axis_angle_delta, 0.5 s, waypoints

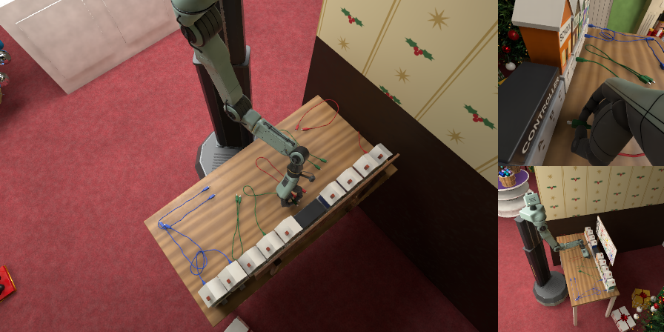R 474 388 27, 26 40 -88, 57 -80 -20, 0, tips 21 41 129, 24 68 132, 8 54 76, -13 52 67. Base. Camera 897 271 1485, -38 -7 -92, -9 99 -4

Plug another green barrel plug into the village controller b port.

position: 0.4 0.4 -0.2; rotation: 0.93 0.03 0.35 0.1; gripper: 0.0; thumb: 0.3 1.7 -0.9; index: 0.3 -1.7 -1.1; middle: 0.0 0.0 0.0; ring: 0.0 0.0 0.0
base: 0.0 0.0 0.0
